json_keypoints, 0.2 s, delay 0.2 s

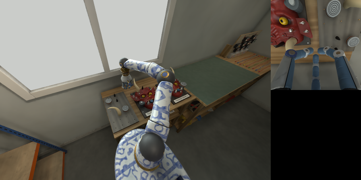R 569 -117 1024, -1 -3 -100, 61 79 -3, 13, tips 0 -16 144, 13 7 143, -11 6 143. Base. Camera 10 112 1612, 60 -34 -72, -49 -87 0
{"arm": {"points": [569.9, -113.2, 1143.8, 559.1, -129.6, 1024.2, 579.3, -103.5, 1023.4], "thumb": [0.0, -16.1, 143.7], "index": [12.5, 7.2, 143.0], "middle": [-11.4, 6.4, 142.7]}, "base": [0.0, 0.0, 0.000]}

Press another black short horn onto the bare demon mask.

{"arm": {"points": [580.9, -29.7, 1090.8, 566.2, -49.9, 971.0, 596.4, -11.8, 970.7], "thumb": [0.0, -22.2, 146.7], "index": [19.7, 11.0, 146.8], "middle": [-19.5, 11.0, 147.1]}, "base": [0.2, -0.2, 0.000]}
